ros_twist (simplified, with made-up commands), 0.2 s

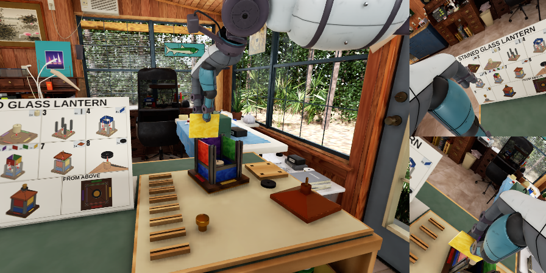R 764 -290 228, 7 -2 -100, 98 -21 7, 0, tips 22 48 153, 33 67 155, 9 66 154. L 740 171 348, 0 0 -100, -100 0 0, 119, tips 22 14 152, 30 -130 154, 6 -130 154. Base. Camera 319 20 311, 79 -55 -26, -57 -82 0

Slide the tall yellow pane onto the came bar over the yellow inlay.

right_twist: {linear: {x: -0.035, y: -0.192, z: 0.001}, angular: {x: -0.01, y: 0.01, z: 0.20}}
right_gripper: {position: 0.000}
right_thumb: {thumb_x: 0.000, thumb_y: 0.000, thumb_z: 0.000}
right_index: {index_x: 0.000, index_y: 0.000, index_z: 0.000}
right_middle: {middle_x: 0.000, middle_y: 0.000, middle_z: 0.000}
left_twist: {linear: {x: 0.000, y: 0.000, z: 0.000}, angular: {x: 0.00, y: 0.00, z: 0.00}}
left_gripper: {position: 0.119}
left_thumb: {thumb_x: 0.000, thumb_y: 0.000, thumb_z: 0.000}
left_index: {index_x: 0.000, index_y: 0.000, index_z: 0.000}
left_middle: {middle_x: 0.000, middle_y: 0.000, middle_z: 0.000}
cmd_vel: {linear: {x: 0.000, y: 0.000}, angular: {z: 0.00}}
